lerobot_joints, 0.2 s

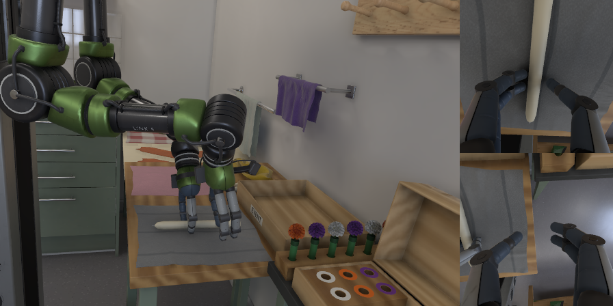R joints 22 -15 109 36 -101 65, 377 -271 105, 17 -7 -98, 8 -99 9, 45, tips 0 -31 146, 12 31 146, -12 31 146. L joints -46 -5 85 30 -49 122, 336 -92 18, 9 0 -100, 2 -100 0, 31, tips 0 24 146, 12 -23 147, -12 -24 146. Torso joints 754. Camera 199 -919 455, 25 93 -28, 97 -23 10
{"right_j1.pos": 21.6, "right_j2.pos": -15.2, "right_j3.pos": 109.3, "right_j4.pos": 35.7, "right_j5.pos": -101.2, "right_j6.pos": 64.9, "right_grip.pos": 35, "right_thumb_x.pos": 0.0, "right_thumb_y.pos": -31.3, "right_thumb_z.pos": 145.7, "right_index_x.pos": 11.5, "right_index_y.pos": 30.5, "right_index_z.pos": 146.2, "right_middle_x.pos": -11.5, "right_middle_y.pos": 30.5, "right_middle_z.pos": 146.2, "left_j1.pos": -46.1, "left_j2.pos": -4.8, "left_j3.pos": 84.6, "left_j4.pos": 30.2, "left_j5.pos": -49.4, "left_j6.pos": 121.8, "left_grip.pos": 24, "left_thumb_x.pos": 0.0, "left_thumb_y.pos": 24.2, "left_thumb_z.pos": 145.5, "left_index_x.pos": 11.5, "left_index_y.pos": -22.8, "left_index_z.pos": 146.8, "left_middle_x.pos": -11.5, "left_middle_y.pos": -24.2, "left_middle_z.pos": 146.4, "t1.pos": 753.9}

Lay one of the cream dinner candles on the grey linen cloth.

{"right_j1.pos": 21.6, "right_j2.pos": -15.2, "right_j3.pos": 109.3, "right_j4.pos": 35.7, "right_j5.pos": -101.2, "right_j6.pos": 64.9, "right_grip.pos": 35, "right_thumb_x.pos": 0.0, "right_thumb_y.pos": -31.6, "right_thumb_z.pos": 145.7, "right_index_x.pos": 11.5, "right_index_y.pos": 30.7, "right_index_z.pos": 146.2, "right_middle_x.pos": -11.5, "right_middle_y.pos": 30.7, "right_middle_z.pos": 146.2, "left_j1.pos": -46.1, "left_j2.pos": -5.6, "left_j3.pos": 88.3, "left_j4.pos": 29.1, "left_j5.pos": -51.9, "left_j6.pos": 123.7, "left_grip.pos": 25, "left_thumb_x.pos": 0.0, "left_thumb_y.pos": 24.5, "left_thumb_z.pos": 145.4, "left_index_x.pos": 11.5, "left_index_y.pos": -23.3, "left_index_z.pos": 146.8, "left_middle_x.pos": -11.5, "left_middle_y.pos": -25.7, "left_middle_z.pos": 146.8, "t1.pos": 753.9}
